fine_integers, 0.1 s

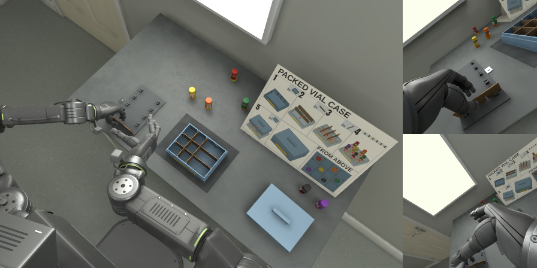R 425 97 382, 28 92 -28, 89 -36 -27, 81, tips 13 -10 103, 18 89 104, 3 90 105, -11 90 102, -24 88 86. L 465 301 53, 0 -16 -99, -100 1 0, 17, tips 13 -24 105, 20 -54 106, 6 -54 105, -8 -34 56, -18 -33 50. Base. Camera 294 -228 1093, 29 23 -93, 62 -78 0
42497,9659,38152,-17699,-9427,-10672,8060,1253,-1035,10329,1776,8900,10427,330,8964,10528,-1055,8992,10217,-2366,8786,8575,46473,30058,5255,21333,-21476,1756,1742,1282,-2431,10459,1967,-5438,10568,550,-5428,10526,-814,-3386,5578,-1813,-3301,5009,0,0,0

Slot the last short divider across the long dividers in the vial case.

42482,9653,38158,-17689,-9421,-10681,8060,1252,-1034,10329,1776,8898,10428,329,8961,10529,-1056,8989,10218,-2365,8784,8576,46436,30172,3860,21369,-21482,1725,1744,1281,-2420,10461,1965,-5444,10567,548,-5434,10523,-821,-3391,5568,-1798,-3302,5020,-3,-5,2
